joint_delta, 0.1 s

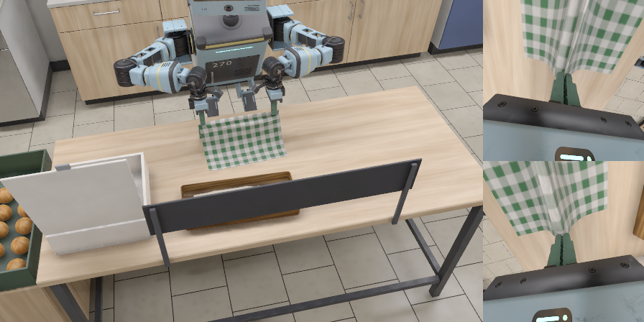R joints 131 47 -90 113 94 -91 -22, 488 -207 143, 11 1 -99, 99 -3 11, 2. L joints 128 30 -87 105 92 -93 -16, 497 100 142, 11 0 -99, -99 3 -11, 3. Torso joints 365. Base. Camera 1953 -321 1386, -69 13 -71, 22 98 -3

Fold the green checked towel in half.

R536487511477515480491498 L539494507480521483492501 T497 B500500500
